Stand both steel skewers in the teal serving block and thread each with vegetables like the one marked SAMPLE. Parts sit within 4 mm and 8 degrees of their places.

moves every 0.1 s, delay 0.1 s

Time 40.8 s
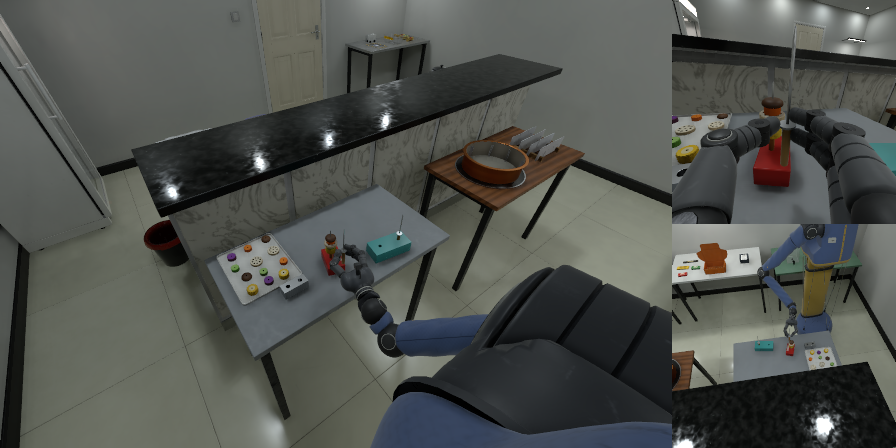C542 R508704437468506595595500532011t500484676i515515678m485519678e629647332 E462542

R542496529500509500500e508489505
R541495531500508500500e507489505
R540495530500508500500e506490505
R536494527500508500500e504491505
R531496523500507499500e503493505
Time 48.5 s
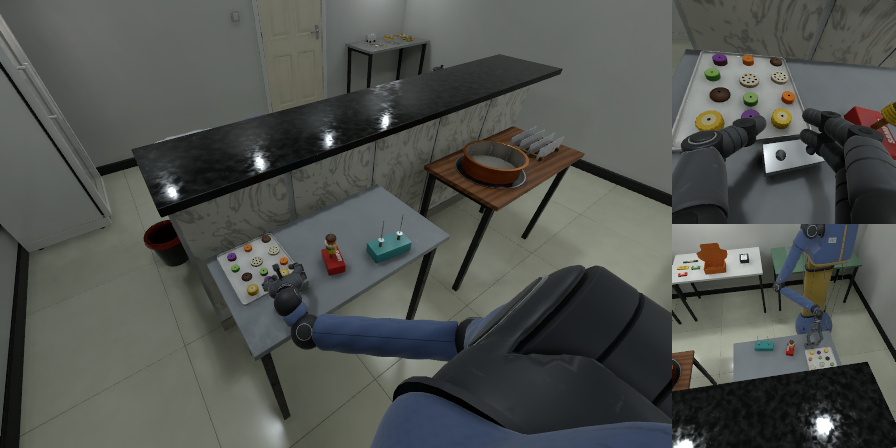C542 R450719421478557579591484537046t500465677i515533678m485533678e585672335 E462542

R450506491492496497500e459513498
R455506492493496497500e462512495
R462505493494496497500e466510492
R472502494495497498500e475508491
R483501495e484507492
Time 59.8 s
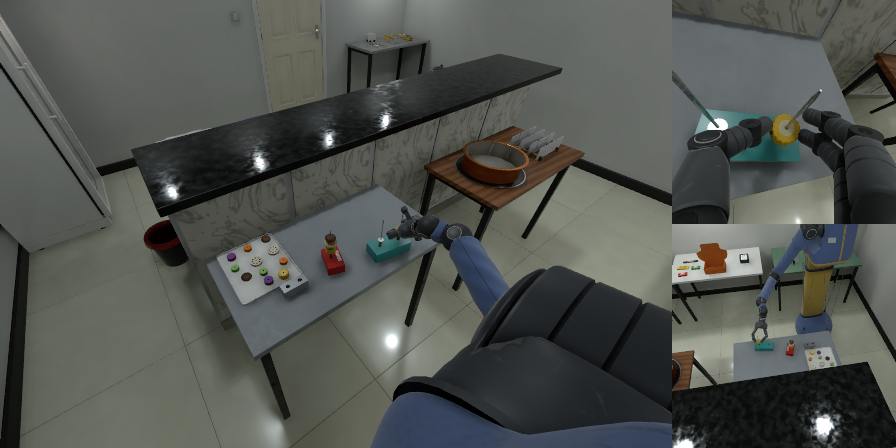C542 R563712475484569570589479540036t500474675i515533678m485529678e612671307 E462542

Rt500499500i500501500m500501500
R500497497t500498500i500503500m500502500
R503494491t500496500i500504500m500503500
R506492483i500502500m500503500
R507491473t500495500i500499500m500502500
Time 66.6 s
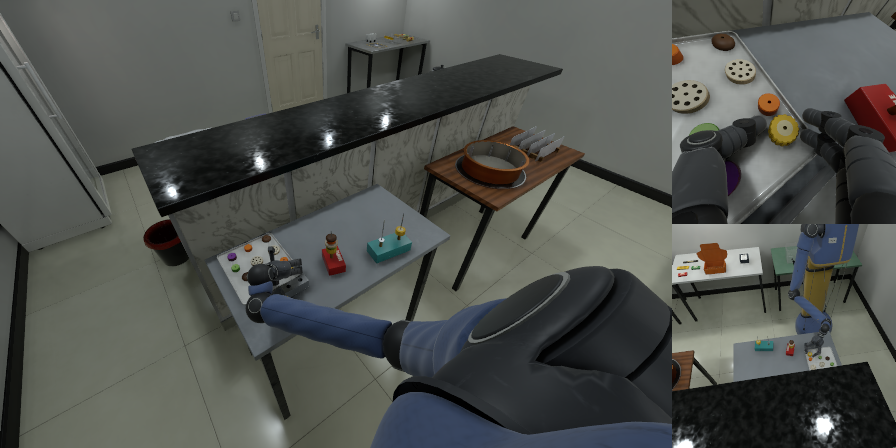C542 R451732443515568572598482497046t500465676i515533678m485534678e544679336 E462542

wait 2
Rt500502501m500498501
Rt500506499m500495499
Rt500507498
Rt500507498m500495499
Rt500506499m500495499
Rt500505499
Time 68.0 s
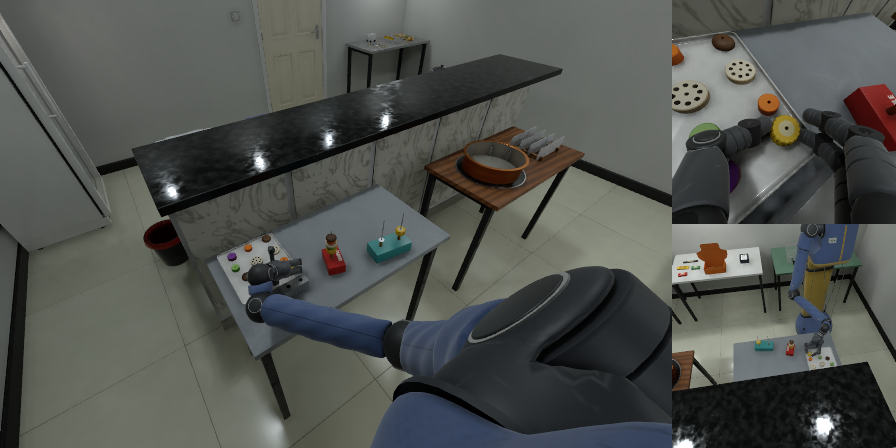C542 R451729443514568572598482497037t500473675i515533678m485530677e545678339 E462542

R500454499502499500500e502481529
R499462499503499499500e491493510
R497475498e478512481
R497481496502500499500e467526455
R501483497503501499500e469525453
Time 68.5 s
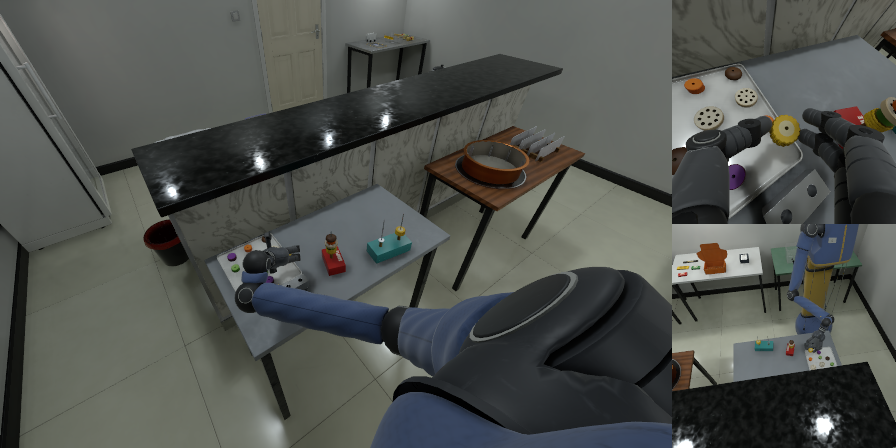C542 R451713443513566574598483499037t500473675i515533678m485530677e542676341 E462542

R504485497503501499500e479515469
R502483499503500499500e485507482
R501480500503500499500e483506482
R501465499505500499500e474508474
R503451498507499499500e469509468
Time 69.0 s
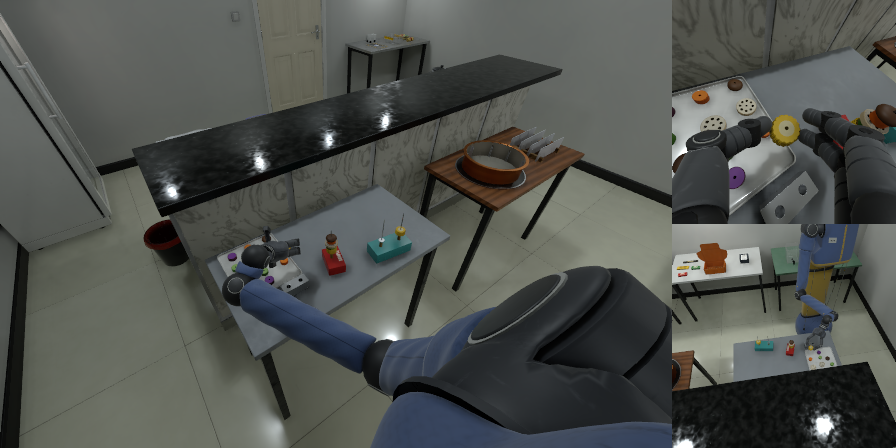C542 R451701443513562577598482498037t500473675i515533678m485530677e527685321 E462542

R512448500507499499500e473509467
R524454504507499499500e480508467
R537468510507499499500e491509465
R548482514506499499500e504510467
R553491516505499499500e526509482
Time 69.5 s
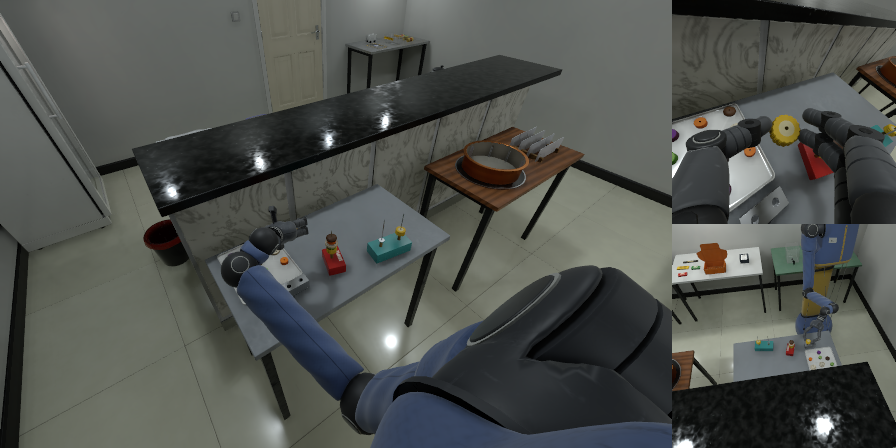C542 R462680447510554583598482500037t500473675i515533678m485530677e518689307 E462542

R554496516504499499500e544507496
R554498516502499499500e549505501
R553498515500498500500e547503503
R552497515499498500500e544501503
R552497515498498499500e540500503
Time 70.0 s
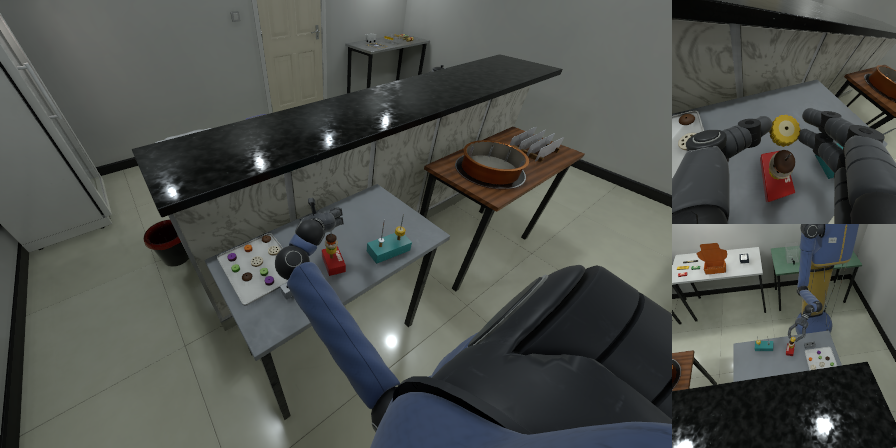C542 R491678456509551585598481501037t500473675i515533678m485530677e538692303 E462542

R552496515497498499500e534499503
R552496515496499500500e526498501
R552497516495499499500
R552498516494498499500
R553497516493498499500
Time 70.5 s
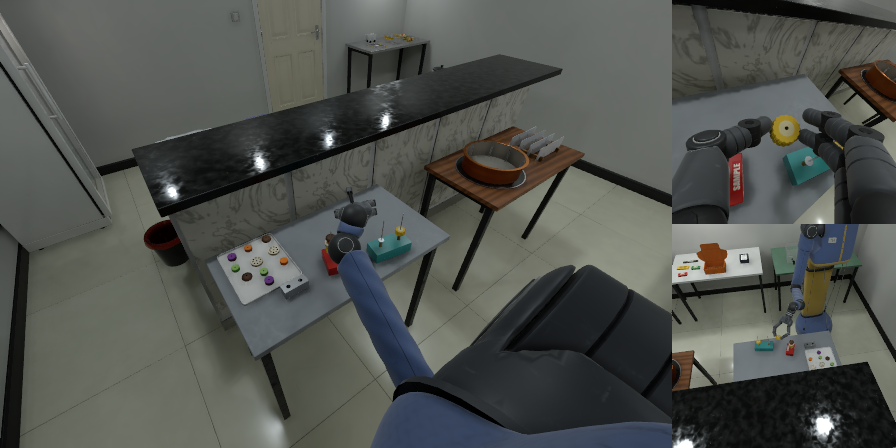C542 R523678467507559581598479506037t500473675i515533678m485530677e554691304 E462542

R551496514493499499500
R545497512494499499500
R538498510496499499500
R526498507498499499500
R515498504499500500500
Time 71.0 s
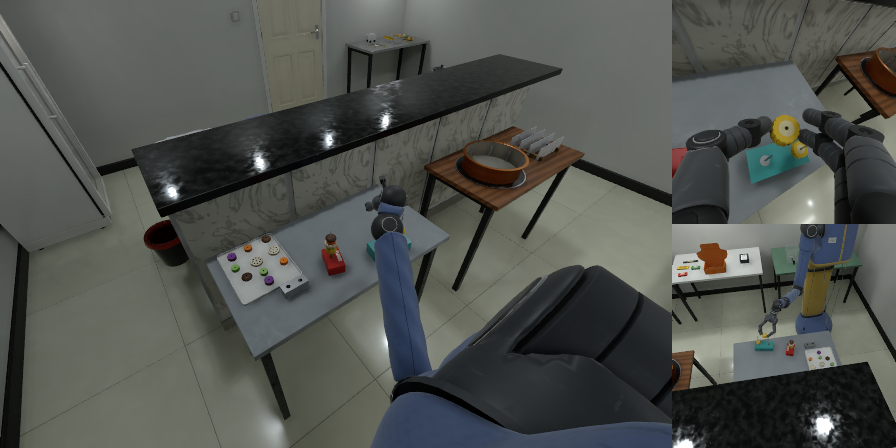C542 R546678474506567574597479511037t500473675i515533678m485530677e545691309 E462542

R508497501
R505497500500500499500
hold
hold
hold
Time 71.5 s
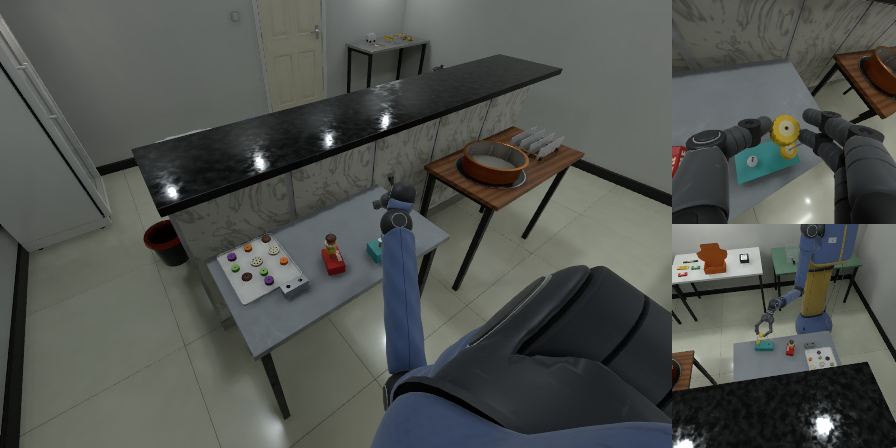C542 R551678476506568573597479512037t500473675i515533678m485530677e542690311 E462542

hold
R500498498
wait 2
R499498498
R494500491e504502496
R487502483e508504488
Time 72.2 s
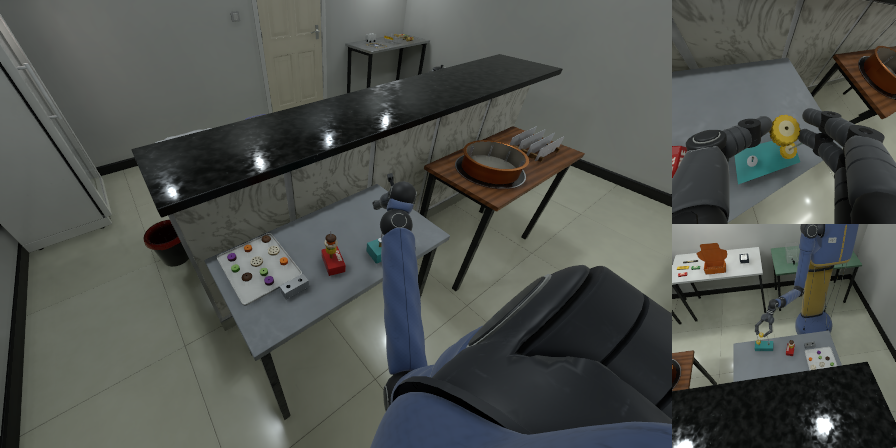C542 R551678475506568573597479512037t500473675i515533678m485530677e543690309 E462542

R483503478e508505483
R482505477500500501500e507504482
R488507484
R495507492
R497506497
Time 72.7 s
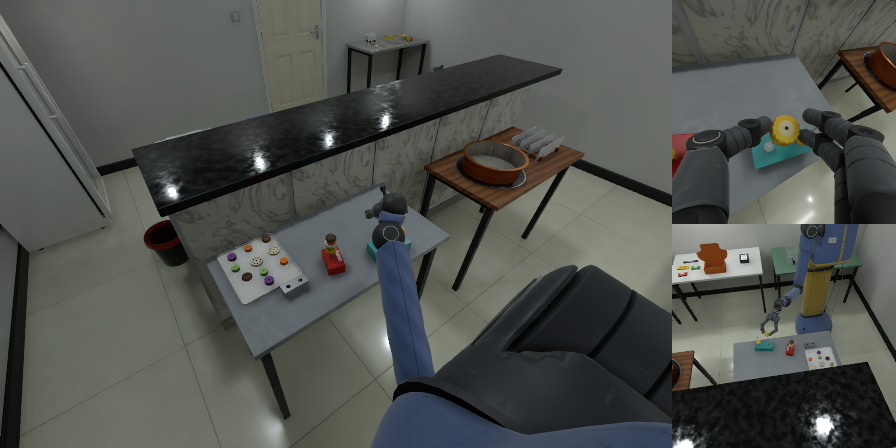C542 R544681466506568573597479512037t500473675i515533678m485530677e549692302 E462542

R499503499
R500500499
hold
hold
R499498498
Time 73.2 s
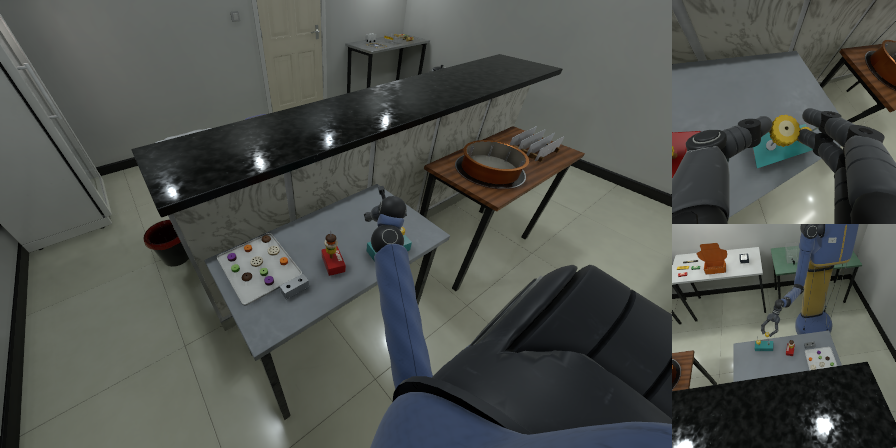C542 R543684466505568573597479512037t500473675i515533678m485530677e547693300 E462542

R499500498
R500501499
R500501499
R499501498
R500501498
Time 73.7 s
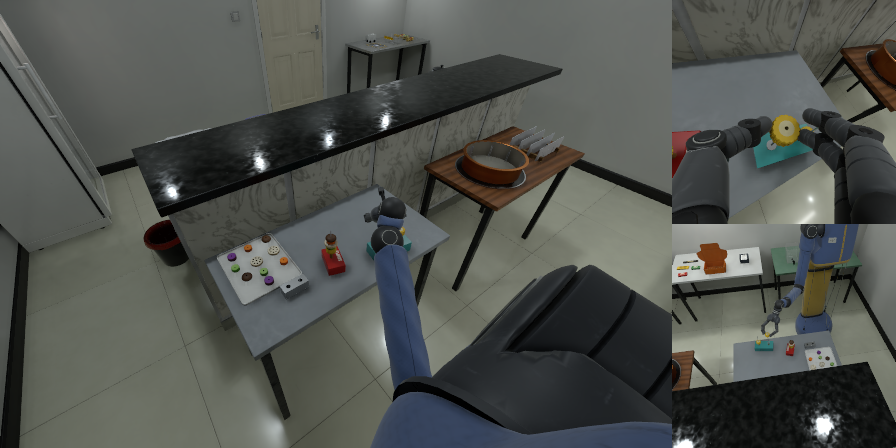C542 R543685466505568573597479512037t500473675i515533678m485530677e547693300 E462542

R500501498
hold
hold
hold
R500505499
R500513499
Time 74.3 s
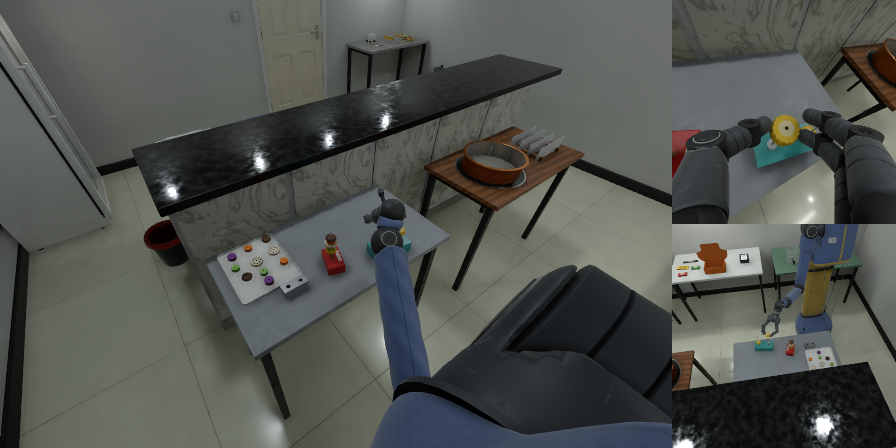C542 R543686466505568573597479512037t500473675i515533678m485530677e546693299 E462542

R500521498
R500527498
R499531498
R500530498e494502492
R500527498
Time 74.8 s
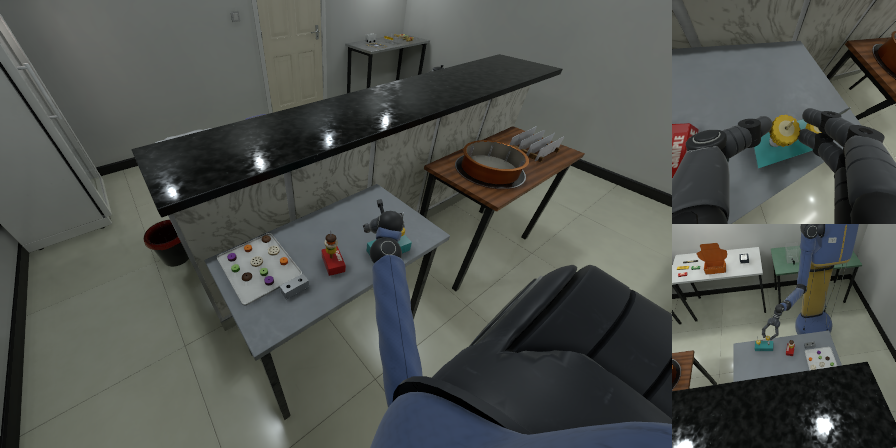C542 R543699466505568573597480512037t500473675i515533678m485530677e540694294 E462542

R501523499
R500516499
R500510498
R499504498
hold
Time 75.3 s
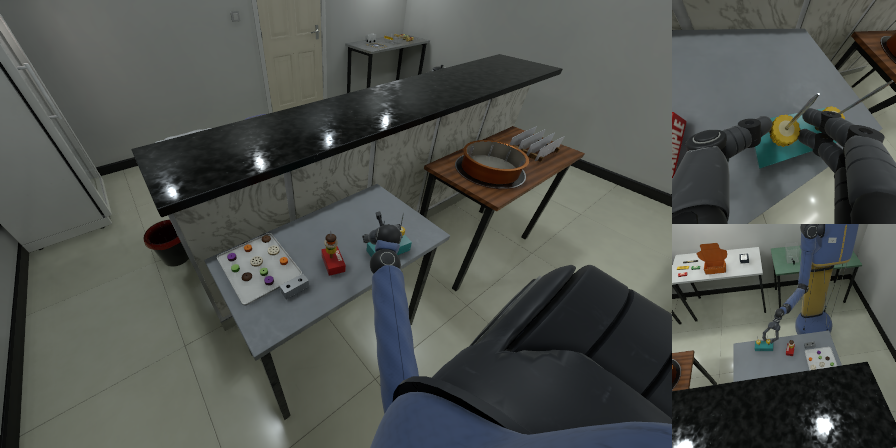C542 R543711466505568573597480512037t500473675i515533678m485530677e538695290 E462542

hold
hold
Rt500502500m500498500
R500499499t500501500m500499500
R500498499t500498500i500502500m500501500
R500497497t500497500i500503500m500503500
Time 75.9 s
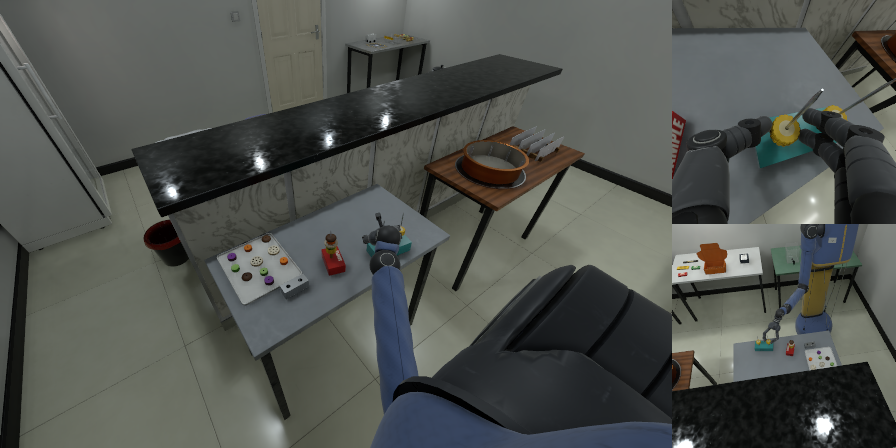C542 R543712466505568573597480512037t500473675i515533678m485531678e538695290 E462542

R501495490t500497500i500502500
R501493481t500497500i500499500
R499490471t500496501i500499500
R494491466499499499500t500496501e506502475
R479496470496498499500t500496501m500501500e510501485
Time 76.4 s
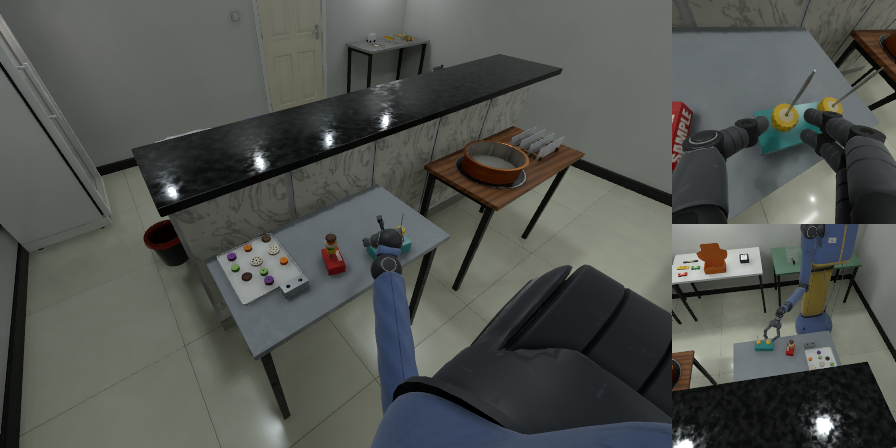C542 R543709458505568573597480512044t500468676i515535678m485534678e538696283 E462542

R465501477492496499500e514500499
R456504480490495499500e524499511
R452505480489495498500e534498520
R450504478489495498500
R449504477489495498500
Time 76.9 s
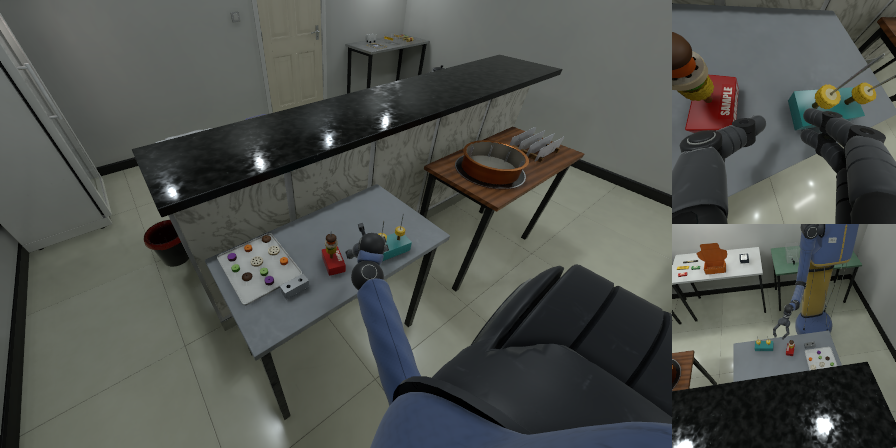C542 R524711445503577563595479522048t500464677i515535678m485534678e551696283 E462542

R448504478490494498500
R448504480492494498500
R447504484494494499500
R446504489496494500500
R444504494498494501500
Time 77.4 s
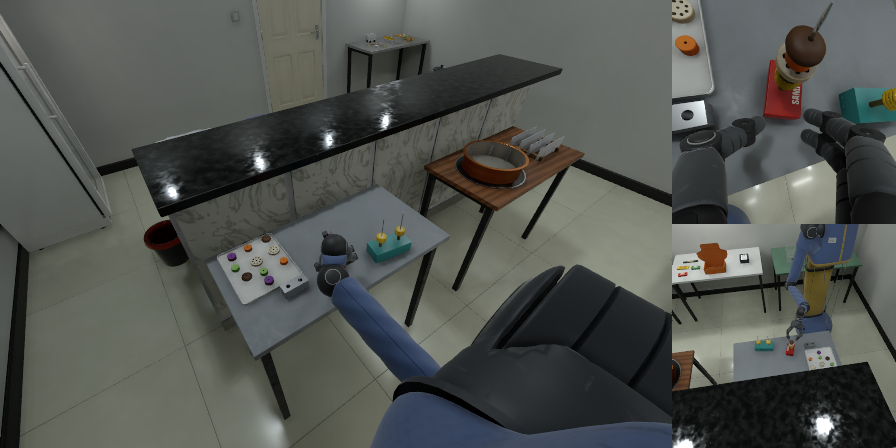C542 R496715433501586551592479534048t500464677i515535678m485534678e569690302 E462542

R445504499501494501500
R445504503504494502500e461505497
R447504506506495503500
R446505506508495504500
R446505506510494505500
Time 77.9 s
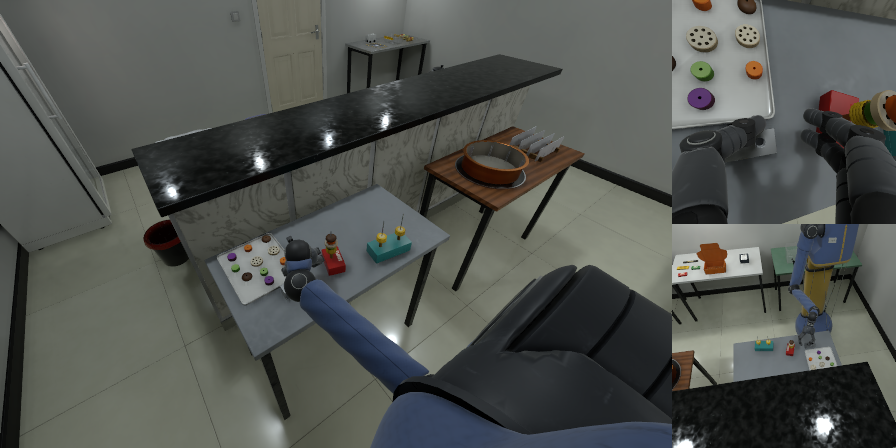C542 R466718433494584554588479542048t500464677i515535678m485534678e554690308 E462542

R447505507511494506500
R449506507512495506500e465504480
R452506506511495505500e474502488
R458505505510495505500e479501492
R470503504507497504500
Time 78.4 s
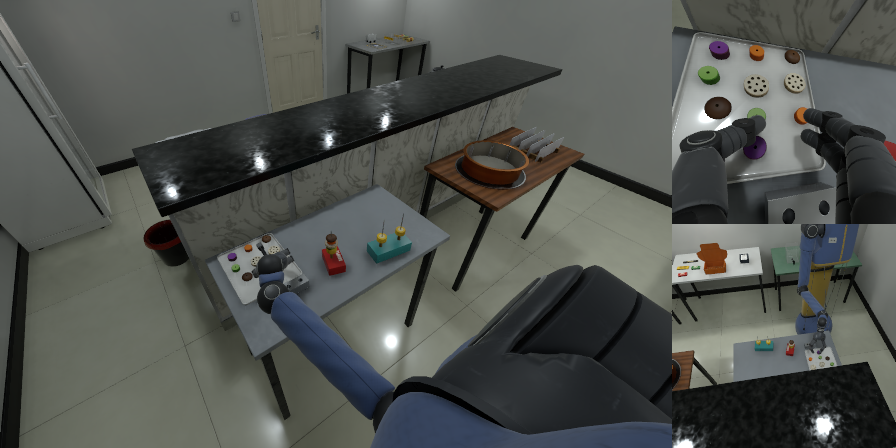C542 R437722438481571567585478547048t500464677i515535678m485534678e535693300 E462542

R481501502504498503500
R492499500
hold
hold
hold
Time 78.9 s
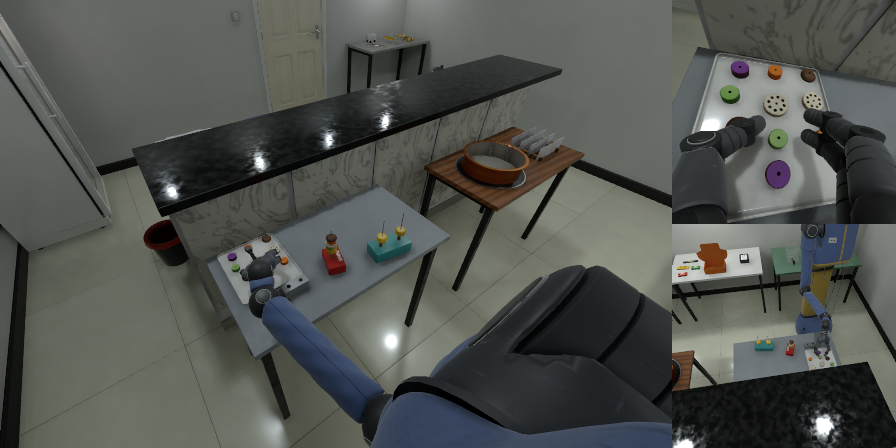C542 R428723440476566571585479548048t500464677i515535678m485534678e530693299 E462542

R499499499
hold
hold
hold
R500502497t500505500i500495500m500496500
R500506496
